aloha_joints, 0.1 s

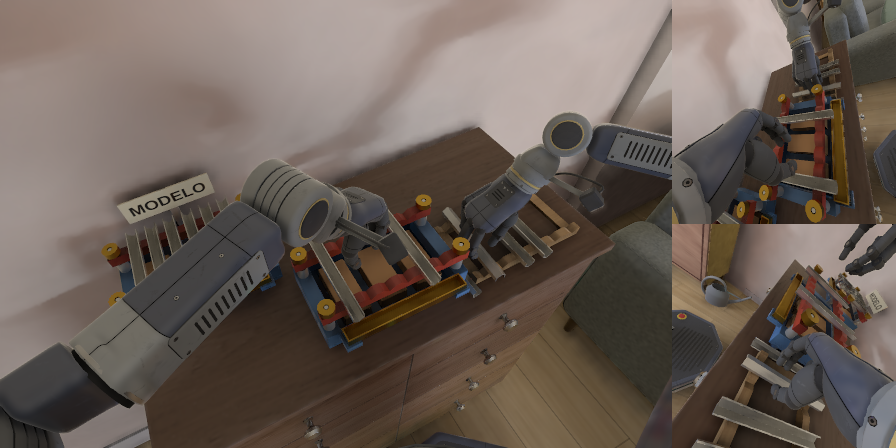R joints 78 63 -99 104 94 -67 -60, 375 -205 948, 0 0 -100, 15 99 0, 30, tips 15 25 124, 24 69 125, 7 69 125, -10 40 66, -22 39 59. L joints 43 91 -89 113 88 -54 6, 408 34 1088, 0 1 -100, -43 90 1, 29, tips 15 -25 124, 23 -68 126, 7 -69 125, -10 -40 66, -21 -39 60. Torso joints 667. Base. Camera 115 224 1588, 56 -28 -78, -53 -85 -7
[0.756, 1.590, -1.545, 1.968, 1.537, -0.950, 0.099, 0.30, 0.015, -0.025, 0.124, 0.023, -0.068, 0.126, 0.007, -0.069, 0.125, -0.010, -0.040, 0.066, -0.021, -0.039, 0.060, 1.368, 1.106, -1.732, 1.816, 1.633, -1.172, -1.051, 0.31, 0.015, 0.025, 0.124, 0.024, 0.069, 0.125, 0.007, 0.069, 0.125, -0.010, 0.040, 0.066, -0.022, 0.039, 0.059, 0.667, 0.000, 0.000, 0.000]

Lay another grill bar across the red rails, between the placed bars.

[0.756, 1.590, -1.546, 1.967, 1.537, -0.950, 0.099, 0.30, 0.015, -0.025, 0.124, 0.023, -0.069, 0.125, 0.007, -0.069, 0.126, -0.010, -0.040, 0.066, -0.021, -0.039, 0.060, 1.374, 1.084, -1.753, 1.800, 1.616, -1.158, -1.072, 0.31, 0.015, 0.025, 0.124, 0.024, 0.069, 0.125, 0.007, 0.069, 0.125, -0.010, 0.040, 0.066, -0.021, 0.039, 0.059, 0.667, 0.000, 0.000, 0.000]
